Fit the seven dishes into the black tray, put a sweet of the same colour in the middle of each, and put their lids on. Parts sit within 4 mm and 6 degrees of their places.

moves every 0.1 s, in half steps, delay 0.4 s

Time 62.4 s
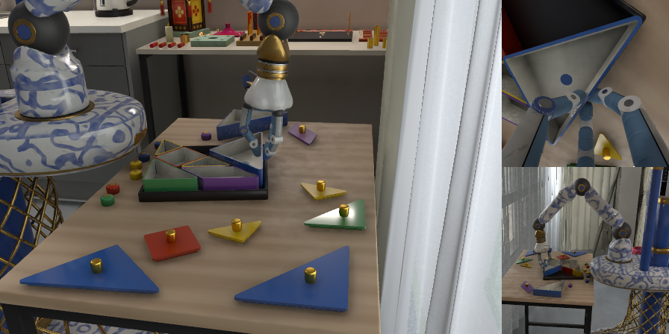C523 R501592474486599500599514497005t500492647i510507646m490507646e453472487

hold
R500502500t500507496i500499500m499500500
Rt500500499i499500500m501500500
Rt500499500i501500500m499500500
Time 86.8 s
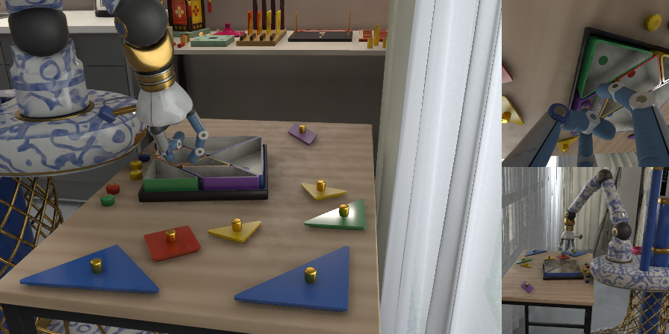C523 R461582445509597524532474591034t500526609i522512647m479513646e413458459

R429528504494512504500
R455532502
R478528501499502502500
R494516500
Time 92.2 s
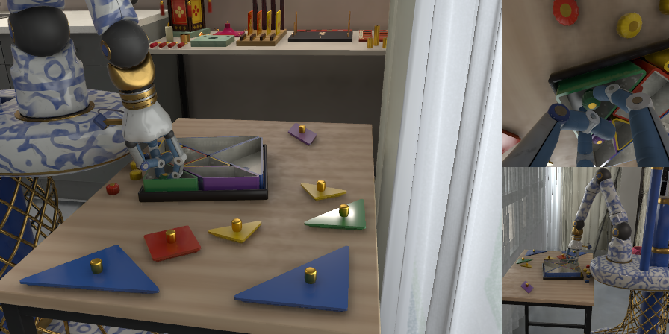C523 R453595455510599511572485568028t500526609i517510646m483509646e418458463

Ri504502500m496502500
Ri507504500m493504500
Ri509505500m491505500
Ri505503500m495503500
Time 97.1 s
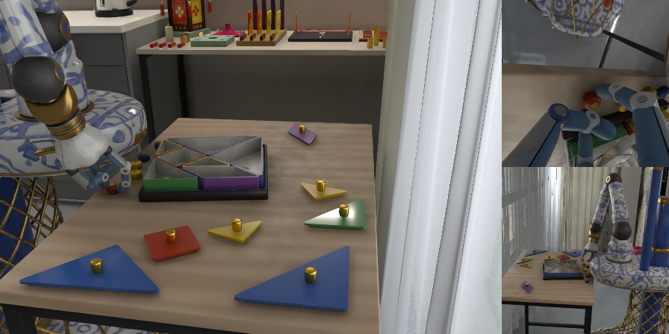C523 R428599455520592534547461579035t500526609i521512646m478512646e395464446

Ri497499500m504498500
Ri496499500m506498500
Ri495498499m507498500
Ri494498498m508498499
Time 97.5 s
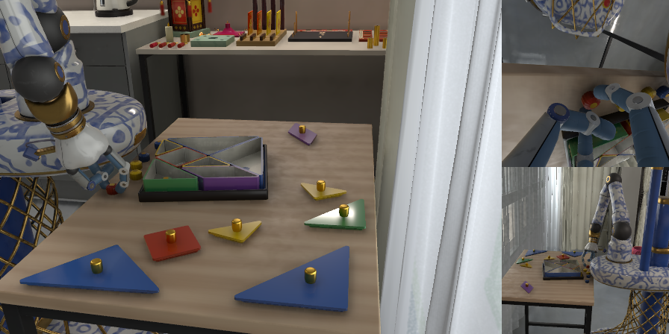C523 R428599455520592534547461579029t500526609i518510647m481510646e395464447

R500502500i492498497m508498497
Ri491498496m508498496
hold
hold
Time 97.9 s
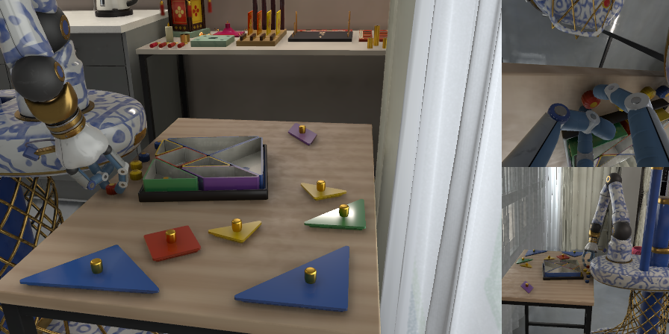C523 R428599455520592534547461579028t500526609i518510648m483510648e395464447

R503486499
R508468496
R522450486499496502500
R541440474500494500500
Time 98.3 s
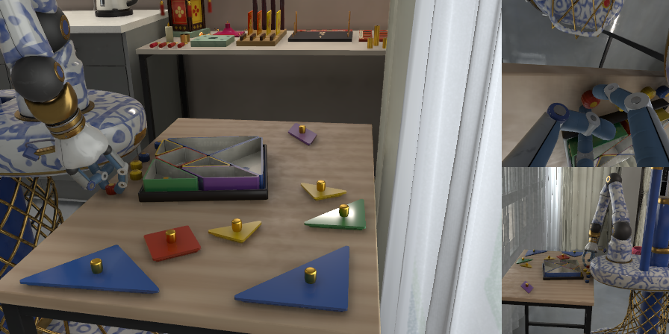C523 R428599455520592534547461579027t500526609i518509647m484509647e395464447

R564444460500492500500
R581452453500490500500
R594464453502488501500
R598474459501488498500
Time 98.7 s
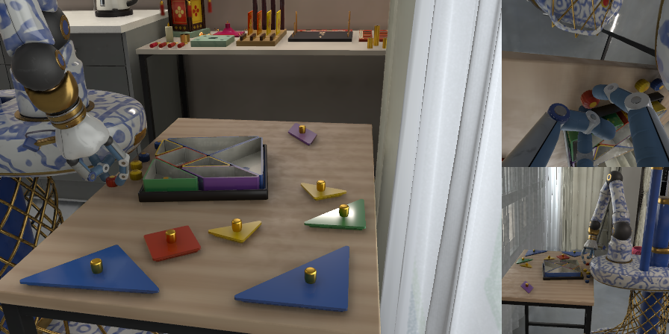C523 R430593454519592534546461580027t500526609i517509647m483509647e396460453

R602482467501486498500
R604486478501484498500
R606492500501482498500
R595496525499478497500
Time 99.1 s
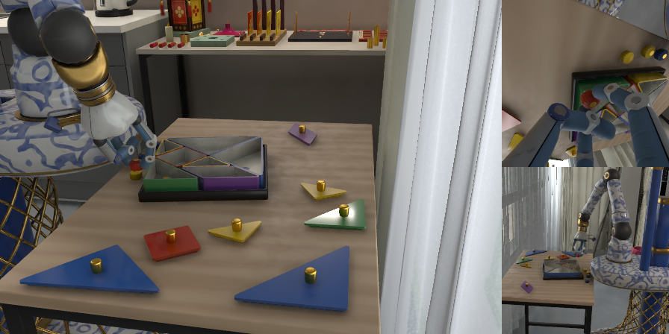C523 R446583445515592536541461583027t500526609i517509647m483509647e403458456

R560500560499474497500
R519504589501474498500
R475508595501478498500
R449512588500480500500
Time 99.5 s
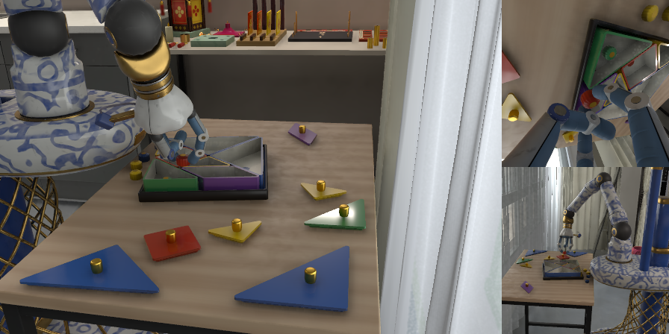C523 R469580441511592538530460587027t500526609i517509647m483509647e414464450

R439516575500484500500
R440520560500486500500
R454522542
R473522523502496501500
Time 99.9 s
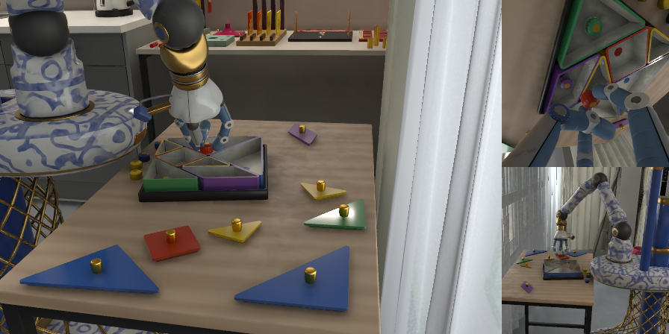C523 R474581457505592539513460591027t500526609i517509647m483509647e419463454

R489514509
R497506501
R500500500
hold
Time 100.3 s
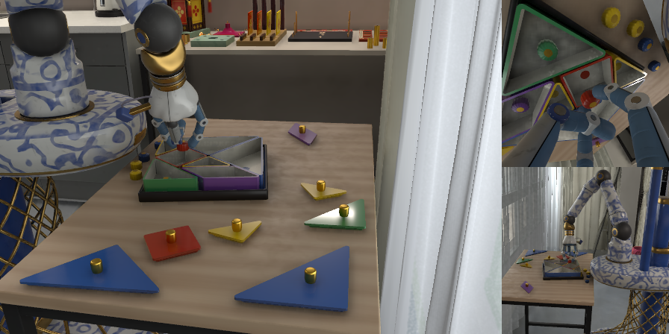C523 R462585470501592539504461592027t500526609i517509647m483509647e416460458

hold
hold
R500512500500498500500
R501524503
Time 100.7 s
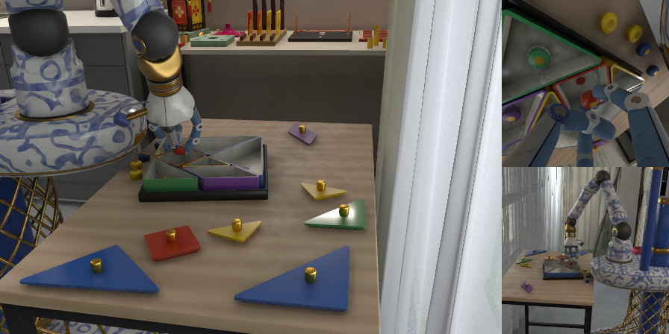C523 R460587471501592540504460592027t500526609i517509647m483509647e416461457

R502530501
R500530500
R500526500
R500520500
R500510500498500499500
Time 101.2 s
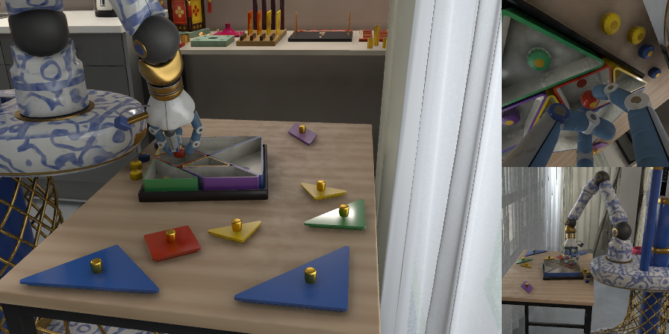C523 R460589472500592540503460592027t500526609i517509647m483509647e418462455

hold
hold
Ri504502500m496503500
Ri507504500m493504500
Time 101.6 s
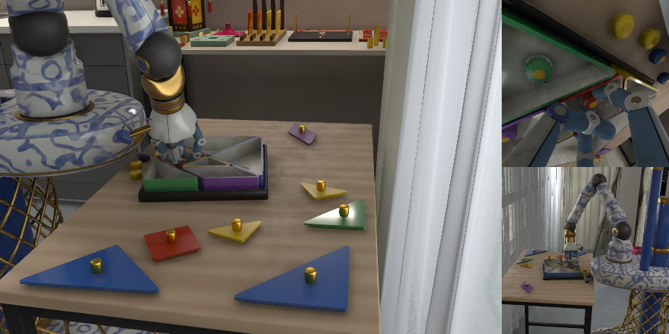C523 R460595472500592540503460592027t500526609i517509647m483509647e421466451

Ri509506500m491505500
Ri505503500m495503500
Ri500501500m500501500
R500500500i496498500m504498500
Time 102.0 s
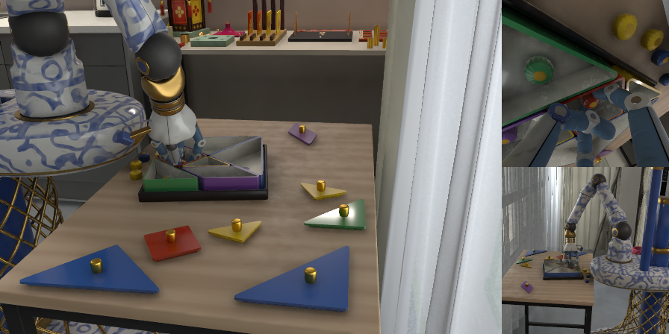C523 R460595472500592539503461592028t500526609i518509647m483509647e421466451

Ri495498500
Ri497499500m502499500
Ri499500500
Ri501501500
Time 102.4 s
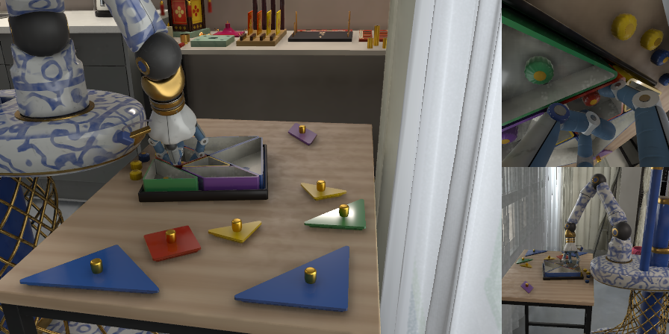C523 R460595472500592539503461592038t500526609i524513647m476513647e421466451

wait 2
R500486500
R500470500
R502452507500498500500m499501500
R508442520498494499500
